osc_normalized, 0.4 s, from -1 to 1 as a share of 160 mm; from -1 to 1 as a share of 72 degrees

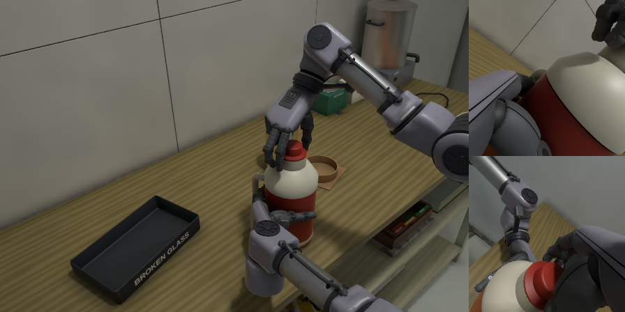R 672 -171 1011, 0 -1 -100, 14 99 -1, 74, tips 15 3 124, 25 93 125, 5 92 125, -12 42 62, -27 38 57. L 670 -168 885, -10 -98 -17, -99 10 -1, 96, tips 15 17 121, 26 -108 121, 5 -108 124, -16 -108 121, -40 -102 103. Base. Camera 295 433 1484, 55 -62 -56, -76 -64 -4

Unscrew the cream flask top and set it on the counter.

[0.005, 0.003, -0.002, 0.003, -0.003, -0.577, -0.49, -0.001, 0.008, 0.007, 0.002, -0.008, 0.000, 0.000, -0.017, 0.000, 0.001, -0.004, 0.013, -0.003, 0.001, 0.014, 0.000, 0.000, 0.000, 0.000, 0.000, 0.000, -0.97, 0.000, 0.000, 0.000, 0.000, 0.000, 0.000, 0.000, 0.000, 0.000, -0.006, -0.002, -0.001, -0.001, 0.010, 0.006, 0.000, 0.000, 0.000]
